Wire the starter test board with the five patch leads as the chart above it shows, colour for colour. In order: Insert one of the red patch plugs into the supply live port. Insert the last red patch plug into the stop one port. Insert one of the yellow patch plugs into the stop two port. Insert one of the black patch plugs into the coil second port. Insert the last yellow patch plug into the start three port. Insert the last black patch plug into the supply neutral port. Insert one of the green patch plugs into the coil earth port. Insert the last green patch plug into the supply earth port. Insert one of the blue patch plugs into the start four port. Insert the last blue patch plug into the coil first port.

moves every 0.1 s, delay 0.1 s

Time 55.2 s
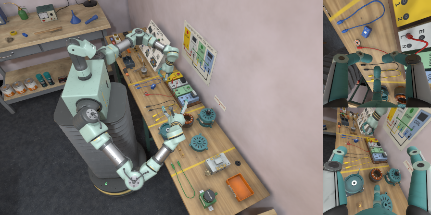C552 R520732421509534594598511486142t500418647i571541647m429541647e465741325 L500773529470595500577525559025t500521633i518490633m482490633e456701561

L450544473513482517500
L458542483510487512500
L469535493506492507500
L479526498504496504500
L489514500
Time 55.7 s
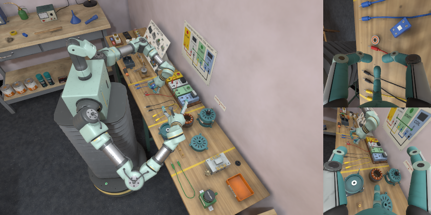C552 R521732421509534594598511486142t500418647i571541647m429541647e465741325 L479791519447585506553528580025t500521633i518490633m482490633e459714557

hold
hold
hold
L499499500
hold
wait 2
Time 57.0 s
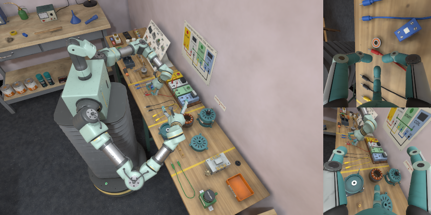C552 R520732421509534594598511486142t500418647i571541647m429541647e465741325 L476795519446584506551527582025t500521633i518490633m482490633e458717557

L486512498500498500500
L481518498499498500500
L481519499499498500500
L485519500
L489517500500499500500
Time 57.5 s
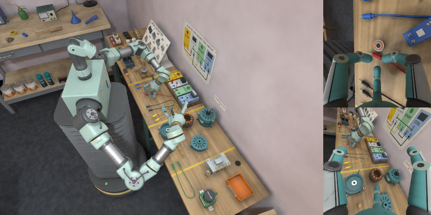C552 R520732421509534594598511486142t500418647i571541647m429541647e465741325 L471801519445584504549528583025t500521633i518490633m482490633e456720558

L493513498500501499500
L496508497500502499500
L497504496500504499500
L498501496500505500500
L498501496500505500500
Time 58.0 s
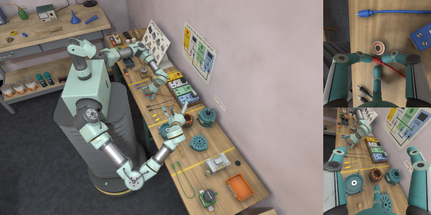C552 R520732421509534594598511486142t500418647i571541647m429541647e465741325 L468806518446584505551527582025t500520633i518490633m482490633e454724558

L499500496500505501500
L499500496500505501500e509498493
L499500495499506501500
L499500495499506500500m500499500
L499500496499506500500
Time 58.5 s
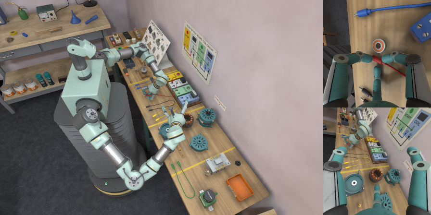C552 R520732421509534594598511486142t500418647i571541647m429541647e465741325 L468806516447584510557527578025t500520632i518490633m482490633e457723556

L499497499
L500492501500503501500
L504488502500502501500
L506485501
L506488499
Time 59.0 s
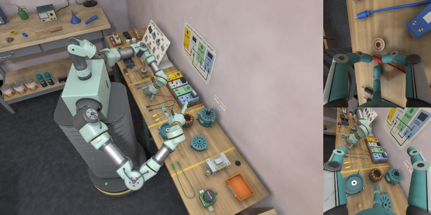C552 R521732421509534594598511486142t500418647i571541647m429541647e465741325 L469804516447584512561527575025t500520633i518490633m483489633e458722555

L502493499
hold
hold
L499499501500497500500
L499500502500494499500
L495504503500491499500
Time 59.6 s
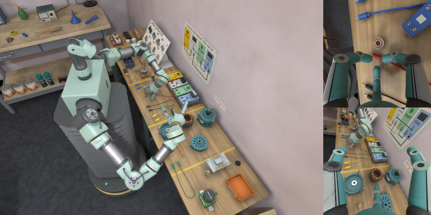C552 R520732421509534594598511486142t500418647i571541647m429541647e465741325 L471802516447584512560528575025t500520633i518490633m483489633e459720555

L491509503500491499500
L490512502
L492512501500497500500
L495508500
hold
